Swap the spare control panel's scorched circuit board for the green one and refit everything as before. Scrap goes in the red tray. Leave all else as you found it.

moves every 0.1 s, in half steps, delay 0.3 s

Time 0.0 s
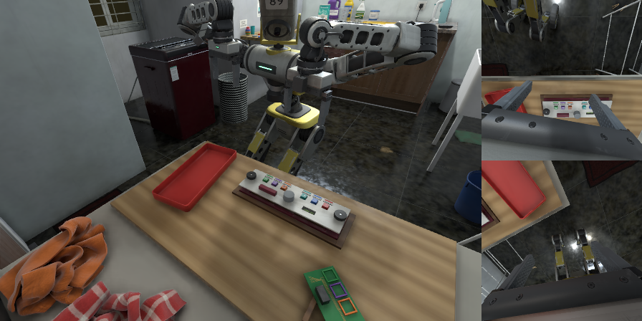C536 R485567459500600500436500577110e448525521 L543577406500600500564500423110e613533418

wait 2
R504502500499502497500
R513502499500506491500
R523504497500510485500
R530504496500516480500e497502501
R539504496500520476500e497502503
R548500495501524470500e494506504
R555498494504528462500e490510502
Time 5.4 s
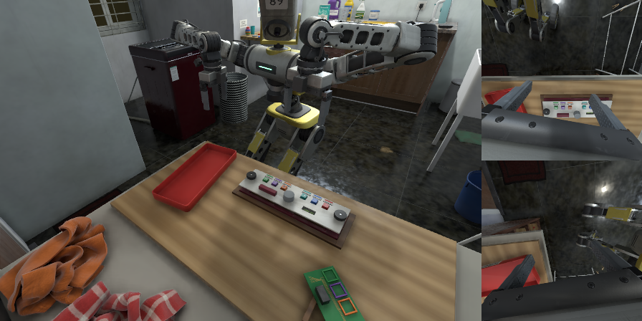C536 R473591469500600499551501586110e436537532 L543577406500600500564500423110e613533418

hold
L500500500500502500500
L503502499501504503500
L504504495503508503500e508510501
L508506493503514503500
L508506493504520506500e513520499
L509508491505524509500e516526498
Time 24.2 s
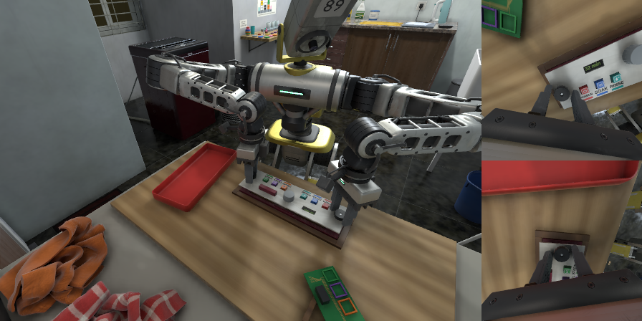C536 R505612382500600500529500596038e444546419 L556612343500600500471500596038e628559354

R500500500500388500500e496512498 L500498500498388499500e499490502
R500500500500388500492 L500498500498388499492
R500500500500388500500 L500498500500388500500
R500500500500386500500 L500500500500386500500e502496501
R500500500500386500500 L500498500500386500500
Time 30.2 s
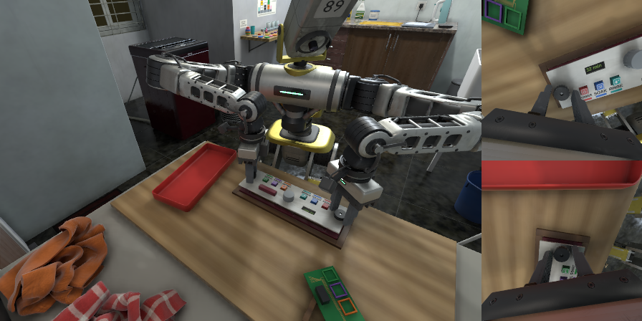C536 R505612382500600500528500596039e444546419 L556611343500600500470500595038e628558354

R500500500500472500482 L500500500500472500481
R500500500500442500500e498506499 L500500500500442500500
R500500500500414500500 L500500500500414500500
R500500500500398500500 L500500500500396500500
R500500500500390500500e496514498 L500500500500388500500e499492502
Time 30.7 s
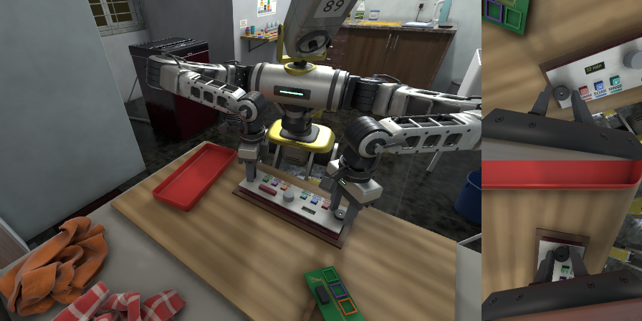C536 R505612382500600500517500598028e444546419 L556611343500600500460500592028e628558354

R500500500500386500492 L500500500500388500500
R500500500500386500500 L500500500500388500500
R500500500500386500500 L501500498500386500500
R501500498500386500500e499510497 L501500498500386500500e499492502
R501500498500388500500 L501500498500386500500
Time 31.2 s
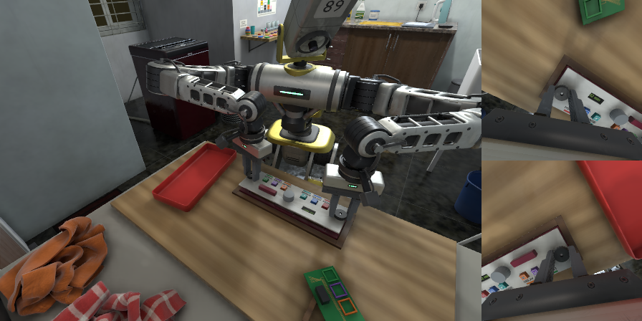C536 R505612382500600500430500571028e443550419 L556611343500600500402500520027e628557354

R500500500500388500500 L500500500500386500500
R500500500500386500500 L500500500500386500500e497490501
R500500500500386500500 L500500500500388500500
R500500500500386500500e501506498 L500500500500388500500
R500500500500386500500 L500500500500386500500
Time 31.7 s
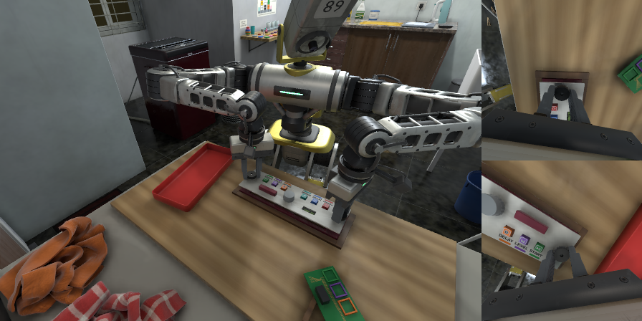C536 R505612382500600500403500476028e442554418 L556611343500600500433500425027e628556354

R502500501500388500500 L502500501500386500500
R502500501500388500500 L502500501500388500500e501490503
R502500501500386500500 L500500500500388500500
R500500500500386500500 L500500500500386500500
R500500500500386500500e501508498 L499500502500386500500
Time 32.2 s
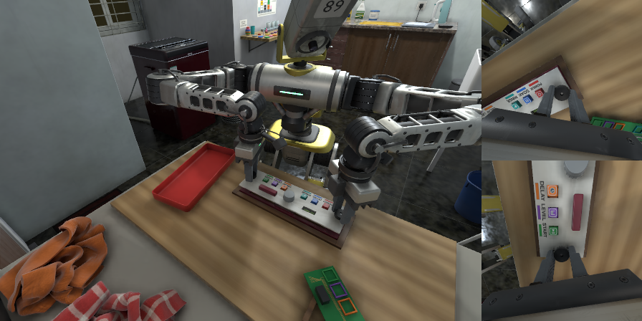C536 R505612382500600500472500404028e442557418 L556611343500600500530500405027e627554354

R500498500500386500500 L499500502500386500500
R500498500500386500500 L499500502500386500500e499490502
R500498500500388500500 L499498502500388500500
R500496500500388500500e500500500 L499498502500388500500
R500496500500386500500 L499498502500386500500
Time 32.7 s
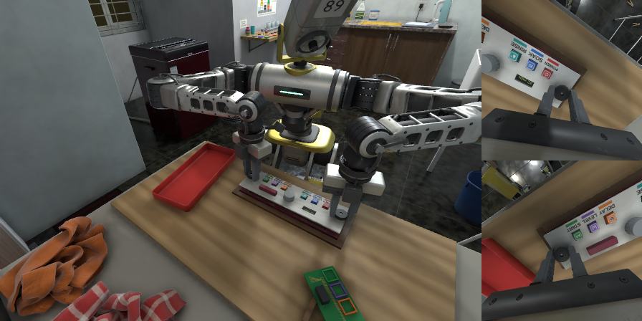C536 R505612382500600500569500427028e442560417 L556611343500600500598500478027e627553355

R500496500500386500500 L500498500500386500500e499488502
R502496501500386500500 L500496500500388500500
R500498500500390500500 L500496500500390500500
R500500500500406500500 L500500500500404500500
R500500500500428500500 L500500500500426500500
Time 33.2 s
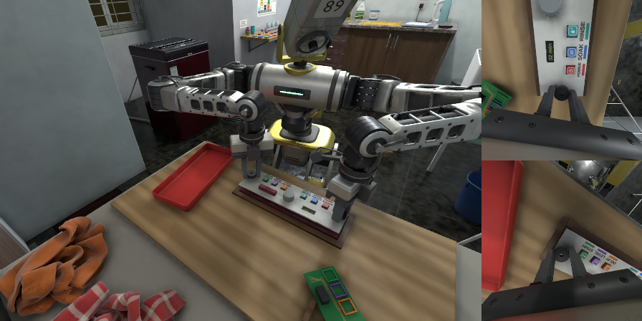C536 R505611382500600500597500522028e442561417 L556611343500600500569500573027e627550355

R500500500500458500500 L500498500500458500500e499492502
R500500500
hold
hold
R500488500 L500490500
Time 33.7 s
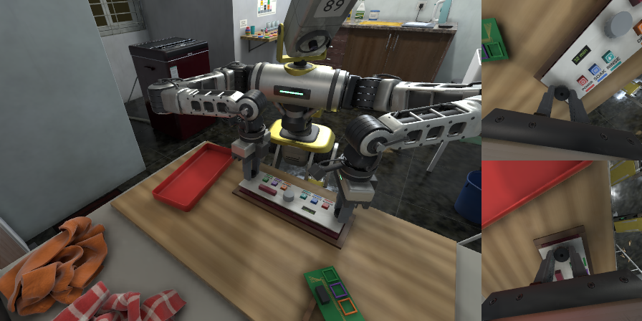C536 R505611382500600500564500577028e442563417 L556610343500600500510500599027e627549356

R498476499500504500500 L500478500500506500500
R494472495500528500500 L499472493500532500500
R490476489500556500500e498476505 L498476486500560500500
R485486484500580500500 L497486481500584500500
R482494481500592500500 L498494479500598500500e493502497
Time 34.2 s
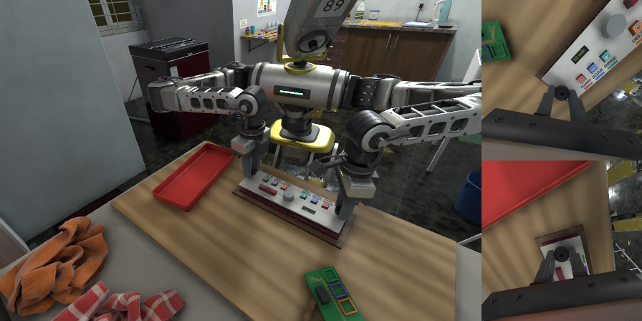C536 R505608382500600500567500575028e442562417 L556608343500600500515500599027e627548356

R480500480500598500500 L498500475500604500500e495504496
R480500480500600500500 L498500475500606500500e494506495
R480504480500600500500 L499502478498608499500e492508494
R480506480500600500500 L497504477498608499500e492508494
R480508480500600500500 L497506477500606500500e494508495
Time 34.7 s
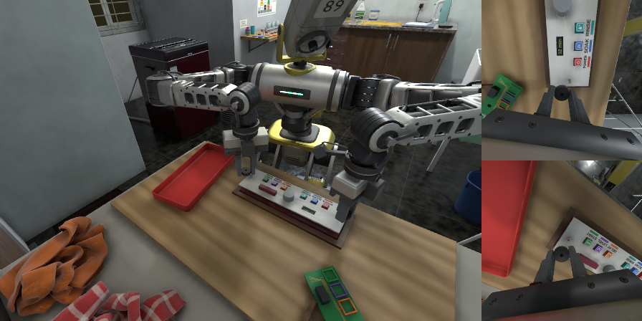C536 R500605377500600500600500506028e441558418 L556605338500600501583500556027e626548355

R480512480499600502500 L497508477500606500500
R480514480499600502500 L497510477500606500500
R481516478500600500500e500500500 L497512477500606500500
R480520480500602500500e500500500 L497514477500606500500
R480522480500602500500e500500500 L497516477500608500500
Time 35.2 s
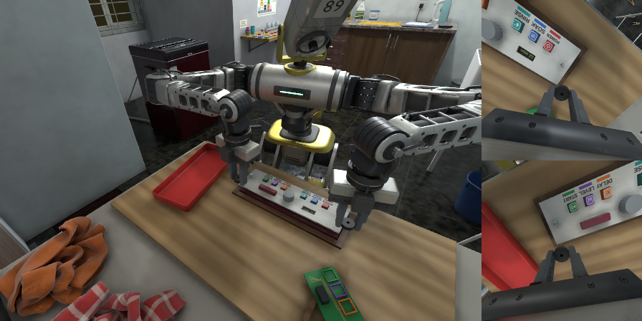C536 R495607372500600500565500424028e441557419 L555606331500600500593500462027e624551354

R480522480498600499500 L499520478500608500500
R482524481500596500500 L500520476500606500500e495512496
R485532484500586500500 L497520477498606499500e489506495
R489536486500568500500 L496522479498604499500
R493532492500540500500 L498530479500592500500
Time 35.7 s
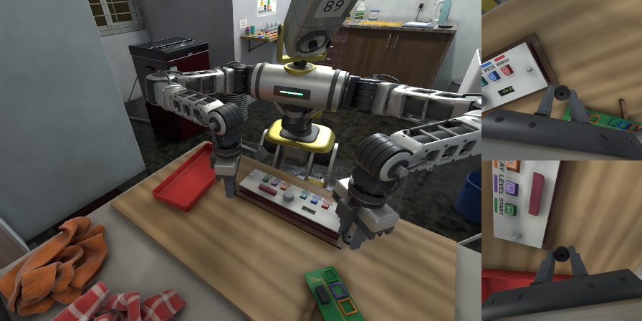C536 R490613366500600500478500402028e440558419 L555611325500600500521500402027e622555352

R497524497 L499534482500576500500
R500514500 L500532491499546502500
L499524497
L500514500500502500500
R500502500500500500500
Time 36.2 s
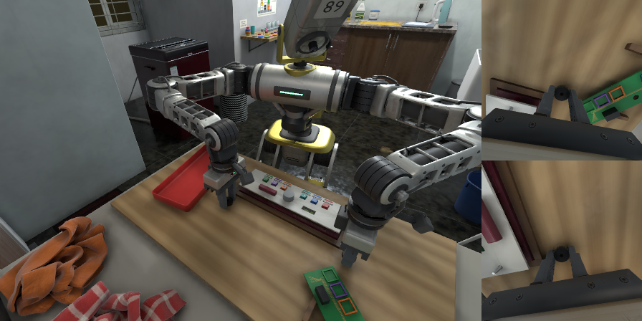C536 R488621364500600500441500420028e440562418 L554618320500600500443500418027e620559350

hold
hold
L500500500
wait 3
R500502500500500500511 L500500500500500500511
hold
hold
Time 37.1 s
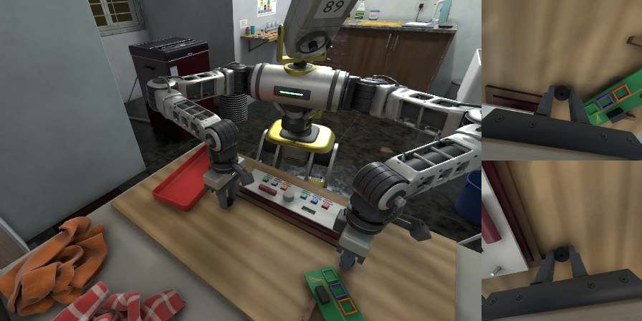C536 R488621364500600500441500420028e440562418 L554620320500600500441500420027e619560350

hold
R500494500 L500496500
R500480500 L500484500
R506466501497500497495 L498468505
R523456502492500490500 L490456517
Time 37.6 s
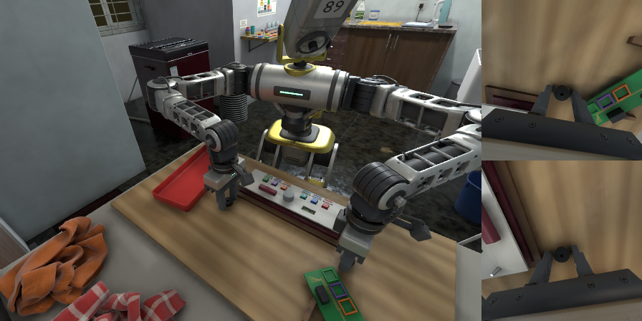C536 R488621364500600500441500420039e440562418 L554620320500600500441500420038e620560350

R545452503485500480493 L478452534
R566452504477500468500 L463456553
R583460505471500458500 L454462567
R594470505466500454500e477524527 L450468576e471474496
R590486505469500457500 L449472578e465474495
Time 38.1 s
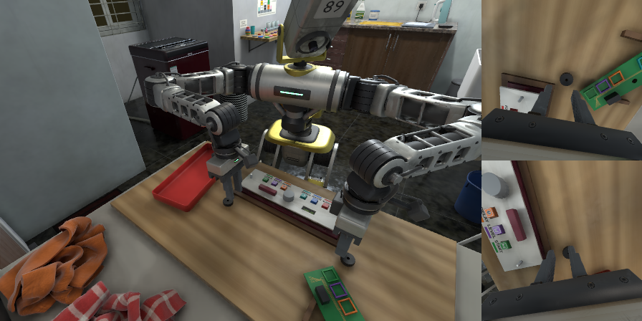C536 R494611364511599492441500420026e439560420 L551610325500600500441500419038e619557350

R570504505475500467500 L449480578e460478495
R545520503484500477497 L449490578e454484495
R522526501492500488497 L449496580e450484495
R506526501 L453504571
R500516500 L464520552
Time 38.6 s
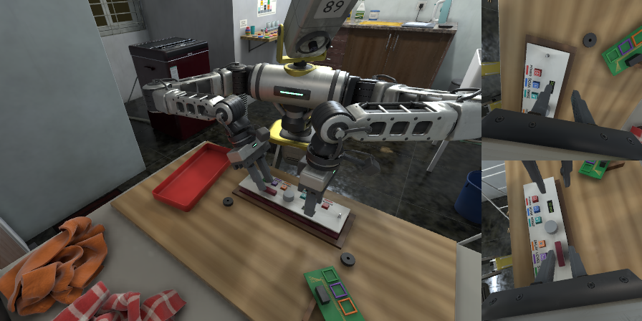C536 R516607366543584468440500420026e434566426 L538603345500600500441500420038e611551349

R500506500 L479532532
L491532516
L498526504
L500520500
L501514498
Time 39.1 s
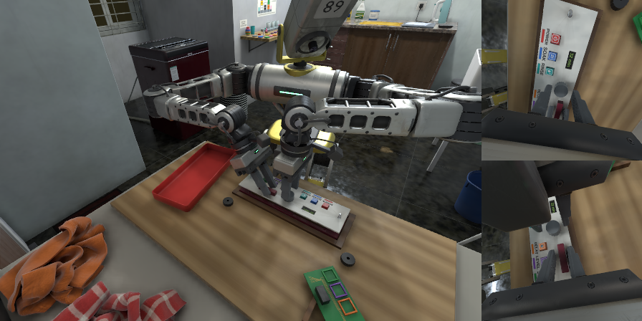C536 R517611366546582466440500420023e434570427 L528607359500600500441500420038e600550348

hold
hold
hold
R503500497 L500500500500500500468
R504500495498500499500
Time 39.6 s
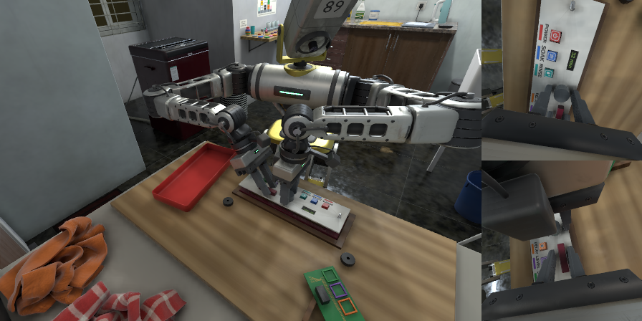C536 R517611366546582466440500420023e434570427 L528611359500600500441500420038e599552347

R504500495
R501502498
R499510502
R497520503
R496526505
R496536505 L500498500
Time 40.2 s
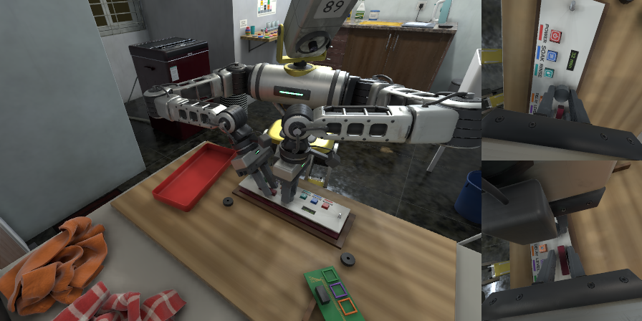C536 R518611365546582466440500420023e434571426 L528611359500600500441500420027e599552347

R496536505 L500492500
L500486500
L500478500
L500472500
R497538503506500507500 L499480497
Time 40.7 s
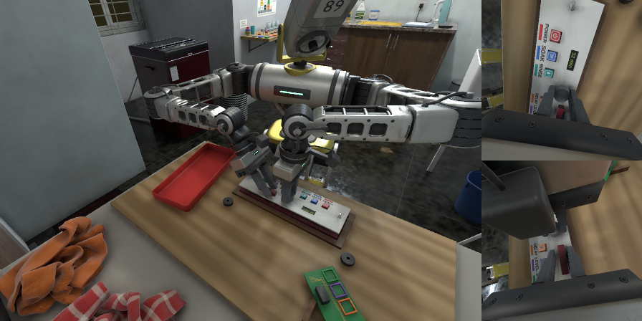C536 R518611365548580464441500420023e433572428 L528611359500600500441500420027e599552347

L499484497
L499490497
hold
hold
hold
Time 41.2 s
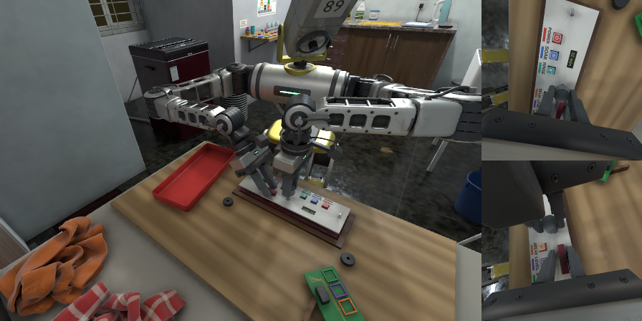C536 R518611365548580464441500420023e433572428 L528606360500600500441500420027e599550348

hold
L499502497
L498502495
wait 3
R499526502 L510502487
R500516500 L526502472
